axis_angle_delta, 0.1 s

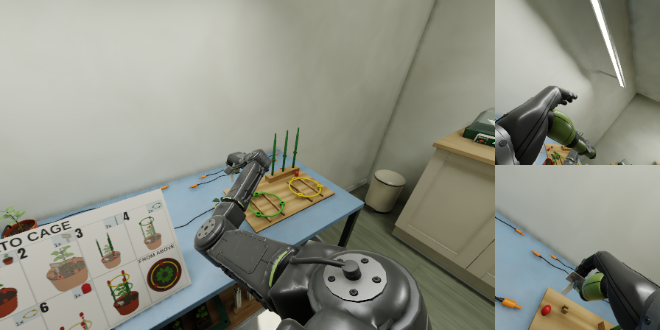R 573 -588 967, 37 -13 -92, 86 -32 39, 0, tips 17 51 119, 21 64 125, 5 65 126, -10 40 66, -21 39 60. L 400 75 1380, -33 -94 7, -90 29 -34, 96, tips 15 12 123, 21 -106 124, 4 -106 125, -13 -107 122, -28 -104 102. Base. Head -51 31. Camera 80 -72 1442, 53 -67 -52, -78 -62 0

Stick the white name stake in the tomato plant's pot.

right position: 0.8 4.1 2.8; rotation: 0.71 0.57 0.42 0.2; thumb: -0.1 0.2 -0.2; index: 0.0 -0.3 -0.1; middle: 0.0 -0.2 0.0; ring: -0.1 0.0 0.0; little: 0.1 0.0 0.0
left position: 0.0 0.0 0.0
base: 0.0 0.0 0.0
